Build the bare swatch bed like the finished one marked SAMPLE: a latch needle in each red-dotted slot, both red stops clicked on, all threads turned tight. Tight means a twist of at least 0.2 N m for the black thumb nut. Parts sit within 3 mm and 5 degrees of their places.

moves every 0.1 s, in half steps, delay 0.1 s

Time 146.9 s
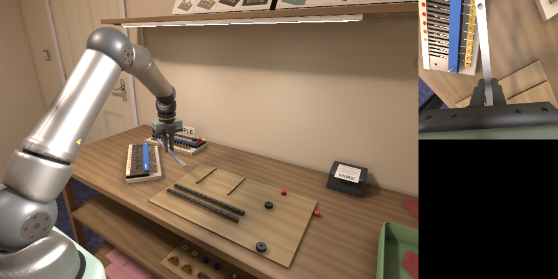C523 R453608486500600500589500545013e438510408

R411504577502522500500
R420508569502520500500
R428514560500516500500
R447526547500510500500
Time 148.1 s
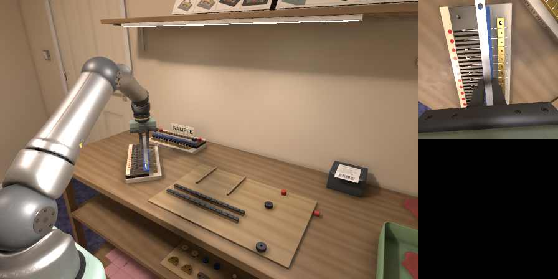C523 R427616508500600500597500526013e426525423

hold
R500502500500502500500
R500504500500506500500
R500506500
R500508500
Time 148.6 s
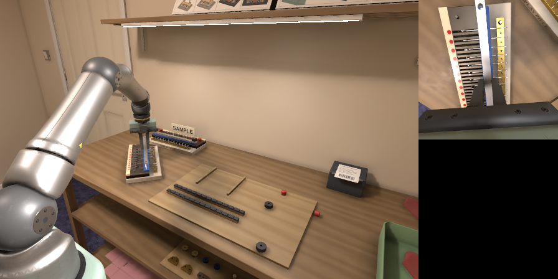C523 R427617508500600500597500524013e426525424

R500510500
R500510500
R500508500
R500508500
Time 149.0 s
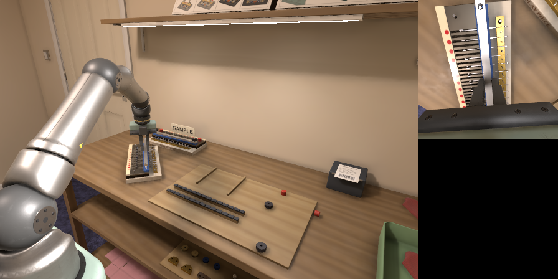C523 R427619508500600500597500524013e426526424

R500510500
R500510500
R500510500
R500508500
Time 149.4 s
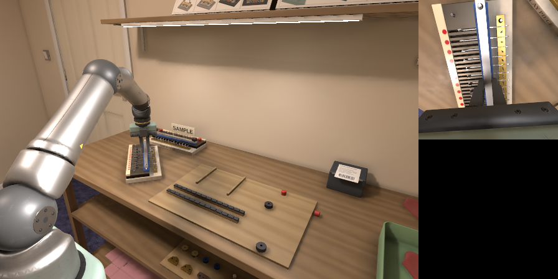C523 R427621508500600500597500524013e426527425

R500508500
R500508500
R500506500
hold
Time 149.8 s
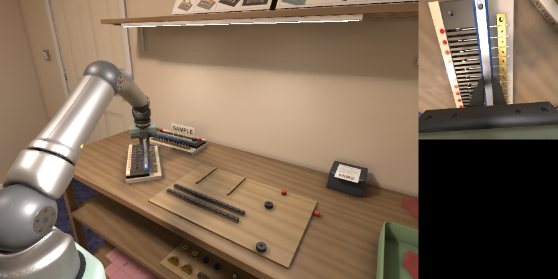C523 R427623508500600500597500524013e426528425

hold
R500500500500500500510
R500500500500500500507
hold
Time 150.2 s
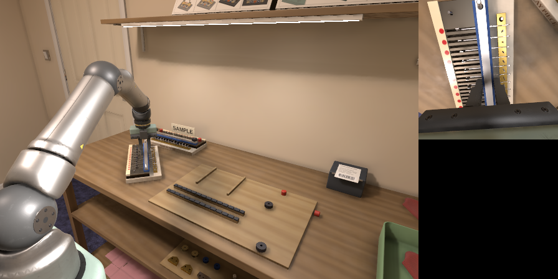C523 R427623508500600500597500524020e426528425

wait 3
R500486500
R502468498
R518446489500506502500
R539434477501516504512
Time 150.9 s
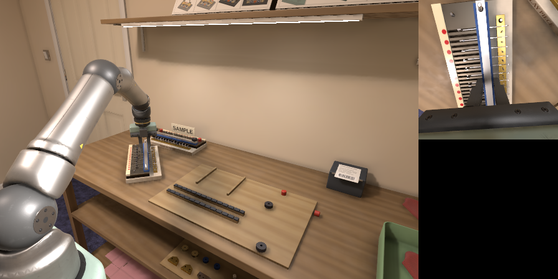C523 R428619507500600500597500523020e427524423

R570442462506538509500
R592460450509558516500
R606480444509568520500
R606492442508568522500
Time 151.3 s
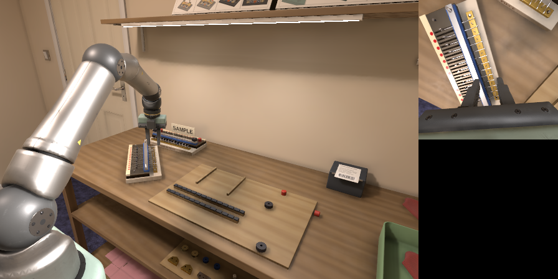C523 R445608499492599507599509490032e437513411

R608500440506568523500
R608500440504568525500
R608500440501566529500
R608500440499566530500
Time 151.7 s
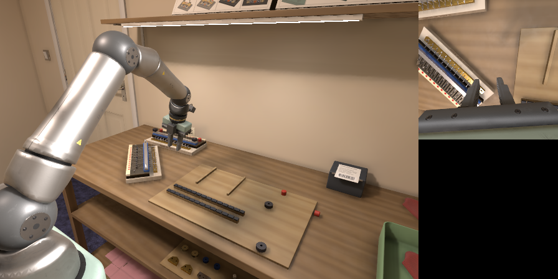C523 R468607486480596518578527443032e450509401

R608500440496564532500
R606500442496564532500
R608500442494562533500
R610500441491562537500
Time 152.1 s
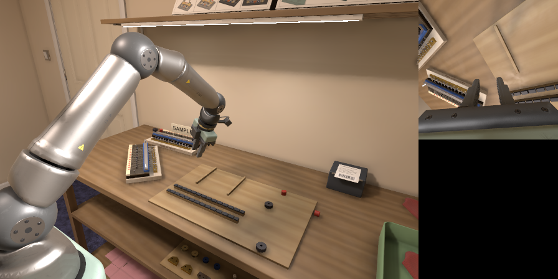C523 R492607473469591528533538414032e463512393

R608504440489560539500
R608508440489558539500
R606516442487556540500
R606522444484556542500
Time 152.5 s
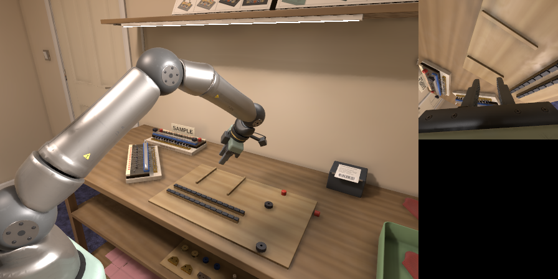C523 R516608460458583538480532407032e478523388

R594528450485550540500
R583530456485542536500
R567528465488534530500
R552526473491528525500
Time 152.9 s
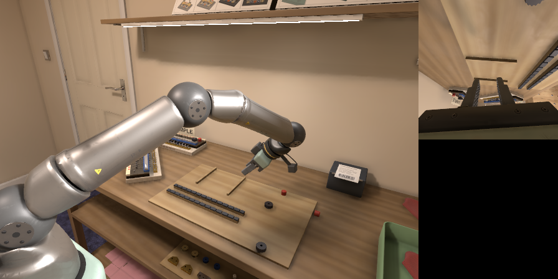C523 R537614450450574544443510419032e491542384

R536520482493518515500
R523514488497508508500
R509506496
hold
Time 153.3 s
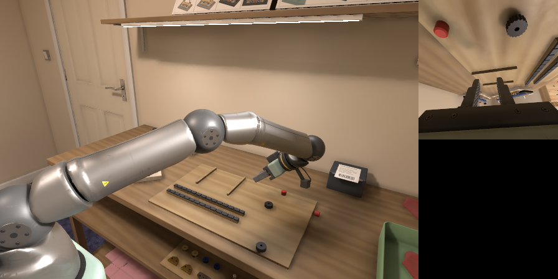C523 R543618446447571547433500426032e495551383

R500500500500500500500
R500500500
B500499500
B500492500
B499481500
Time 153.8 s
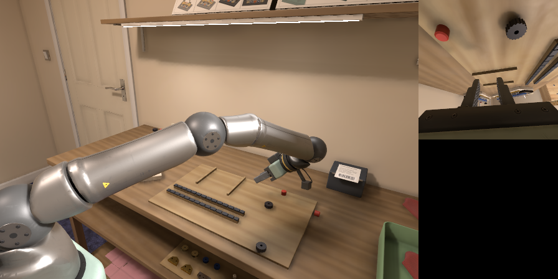C523 R544618445447571547433500426032e496551382

B499467501
B500455501
B500447501
B500442501
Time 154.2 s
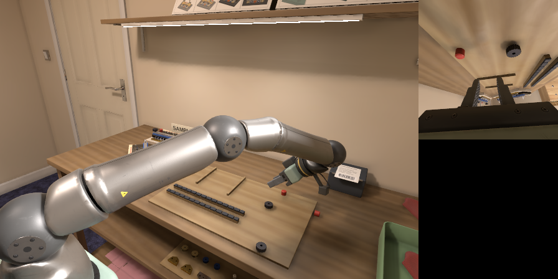C523 R559618435447571547433500425032e511551372

B499439501
B499440501
B500445500
B499452500
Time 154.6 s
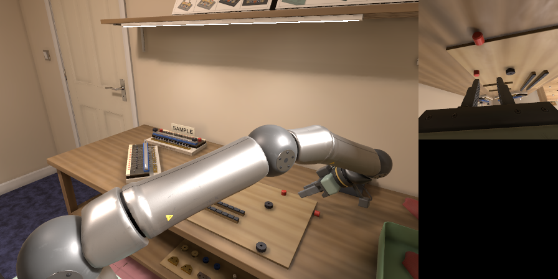C523 R581618421447570547433500425032e533551358

B499462501
B500475501
B500488500
hold
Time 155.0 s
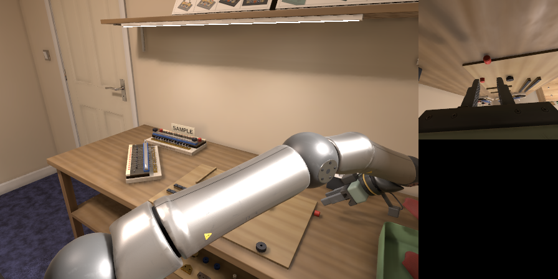C523 R591618414447570547434500425032e543551351

hold
hold
hold
hold
R498512502500498500500
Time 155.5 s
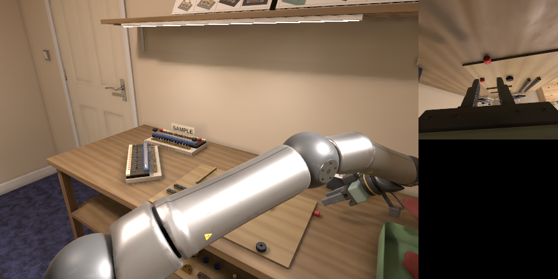C523 R590618414447571547434500425032e542551351

R495526505500496500500
R493544507500494500500
R488554508500492500500
R488552508500494500500
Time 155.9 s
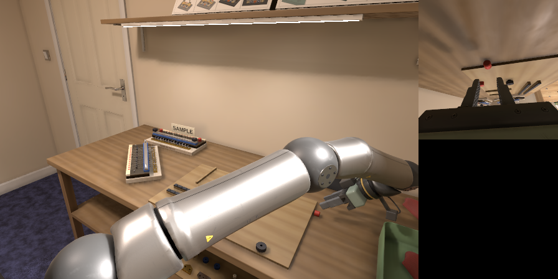C523 R589625415445570545436500423032e543557353

R491542506500496500500
R495528503
R497518504
hold
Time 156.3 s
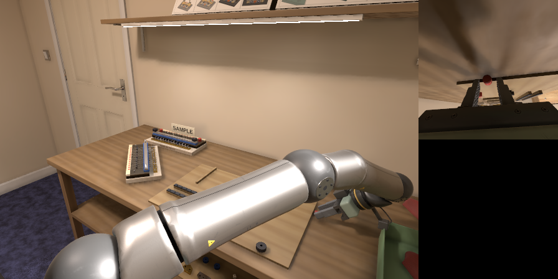C523 R587633416444570544438500421032e544561354

hold
R500500500
hold
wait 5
R498500502500500500468
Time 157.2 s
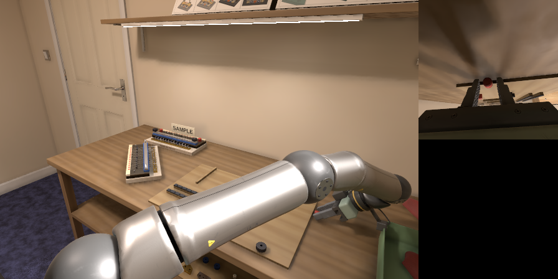C523 R587634417444570544438500421032e544561354

hold
R500500500
hold
hold
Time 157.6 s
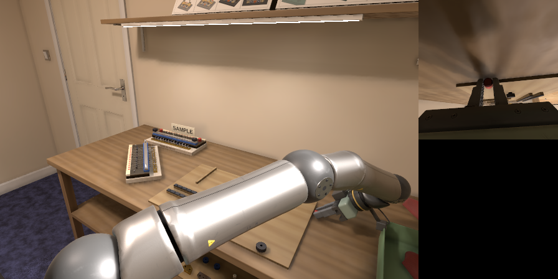C523 R587634417444570544438500421017e543561354

hold
R500488500
R498476502495500495500
R491472503477500471500
R485474503457498447500
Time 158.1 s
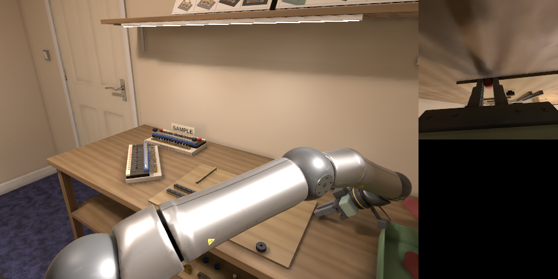C523 R587631417447574541438499421017e540551356

R477478504447498433500
R473488503445500431500
R471492503447500431500
R471492505447500433500
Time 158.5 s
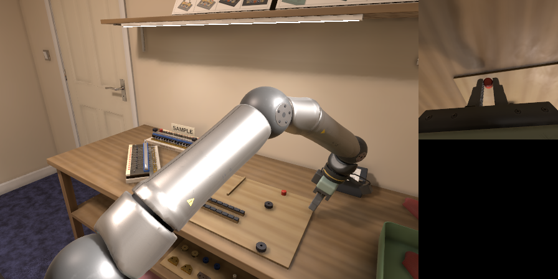C523 R581627417490599508438500421017e514528373

R468494506445500433500
R468498508445500433500
R474506508447498433500
R481512507452498438500
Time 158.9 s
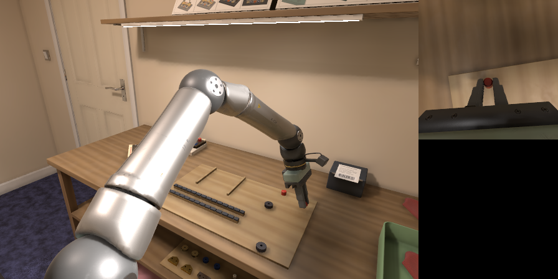C523 R575627418537588470438499421017e483534394

R489514506470500462500
R497516504490500486500
hold
R498506500
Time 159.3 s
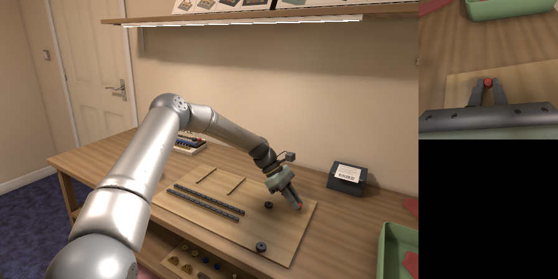C523 R573630419556571456438500421017e474545401

hold
hold
hold
R500502500
R500504500
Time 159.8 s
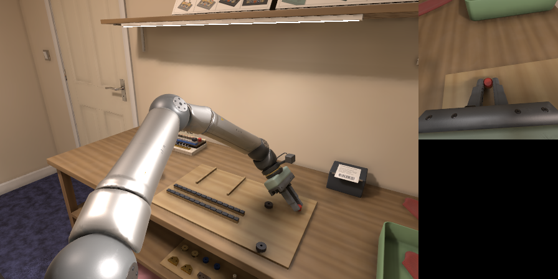C523 R573630419556571457438500421017e474545401

R500506500
R500506502
R500508500
R500508500
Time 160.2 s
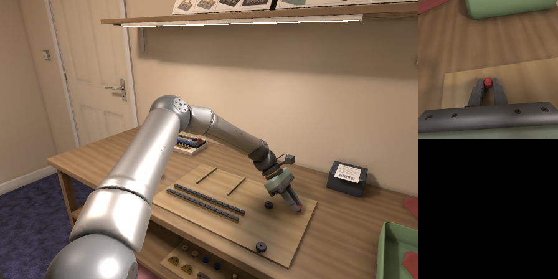C523 R573631419556571457438500421017e474546401

hold
hold
hold
R500500500498500500517
hold
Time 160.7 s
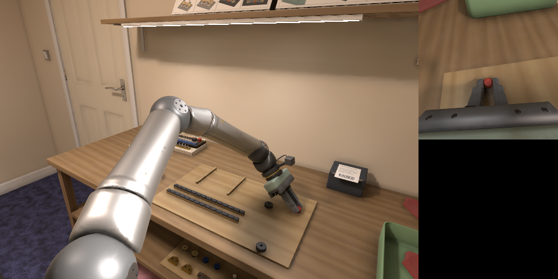C523 R573632419556571456438500421028e474546401

hold
hold
R500500500506500503500
R500498500510500512500
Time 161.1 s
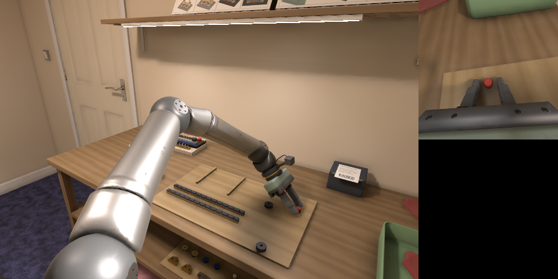C523 R573632419555572457438500421034e474546401

R500498500514500521500
R500498500520500526500
R500498500523500529500
R500500500525500531500
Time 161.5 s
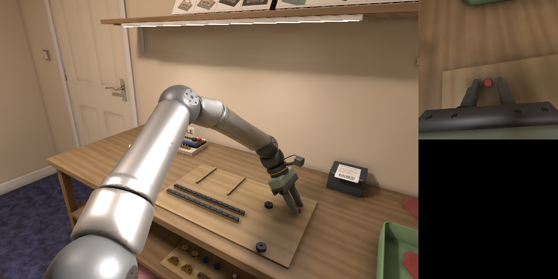C523 R573632419541585468438500421034e484536395

R500502500526500533500
R500500500526500533500
R500500500527500531500
R500502502525500531500
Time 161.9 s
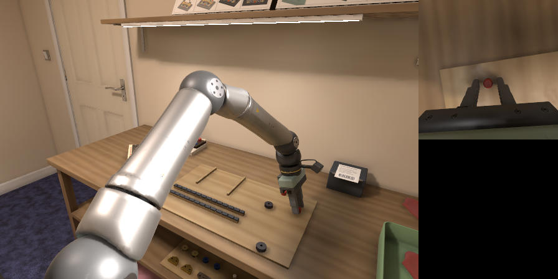C523 R573632419518597486439500421034e498528384

R500504500521500528500
R502502500518500524500
R500502500513500517500
hold
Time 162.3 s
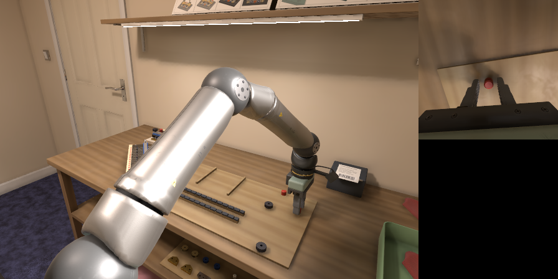C523 R573632419501600499439500421034e508526377

hold
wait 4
R500502500
hold
hold
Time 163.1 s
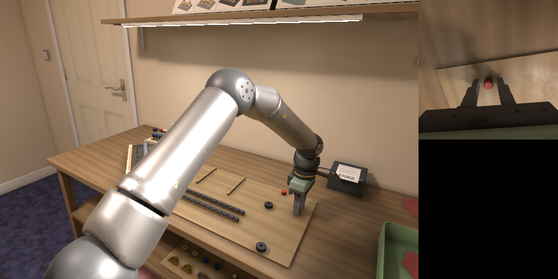C523 R573633419500600499439500421034e508527377

hold
R500500500500500500466
hold
hold
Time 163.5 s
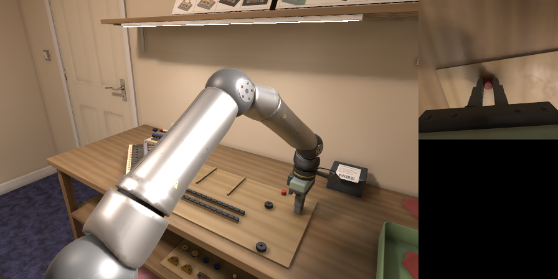C523 R573633419500600499439500421017e508527377

hold
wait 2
R500484500
R496466499
R481444505502504500500
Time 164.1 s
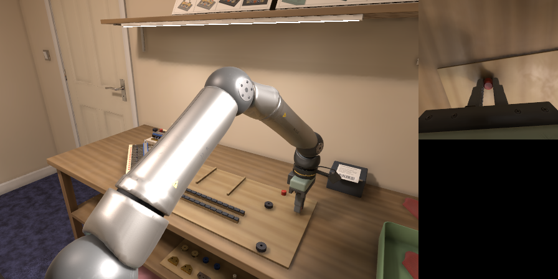C523 R572629419501600500439500421017e507525376

R461432513500508500500
R430436526500512500500
R402452537500514502500
R385470540500514502500
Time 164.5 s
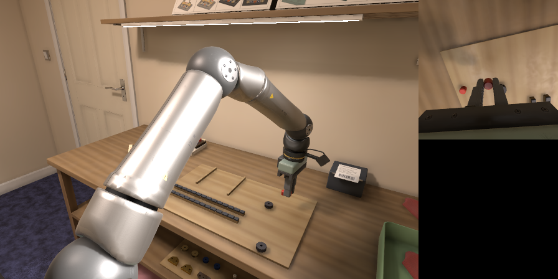C523 R558616424500600500432500426017e496514374

R381486541498514500500
R380492543498514500500
R382492544500514500500
R380494543500516500500
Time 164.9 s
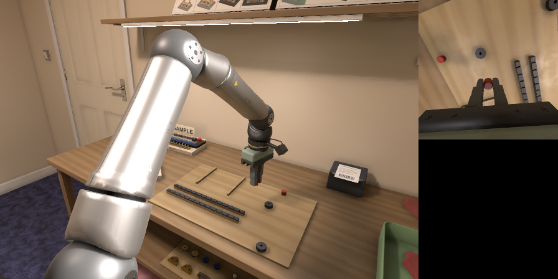C523 R532614434501600500425500434017e480508376

R380494543500516500500
R380494543500514502500
R380492543500514502500
R380494543500514500500
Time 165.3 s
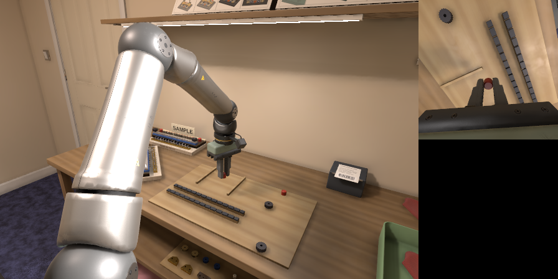C523 R505612443500600499417500444017e465507377

R380494543500514500500
R379494541500514500500
R378494543502516500500
R380494543502516500500
